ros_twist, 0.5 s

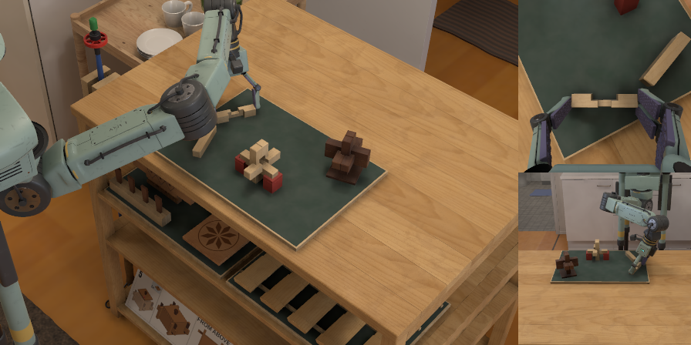R 779 35 33, -11 -35 -93, -95 31 0, 99. Base. Camera -163 -1250 1380, 44 56 -70, 79 -61 1

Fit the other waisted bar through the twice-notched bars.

twist: {linear: {x: -0.062, y: -0.137, z: 0.114}, angular: {x: 0.01, y: 0.01, z: 0.35}}
gripper: {position: 0.094}
cmd_vel: {linear: {x: 0.000, y: 0.000}, angular: {z: 0.000}}
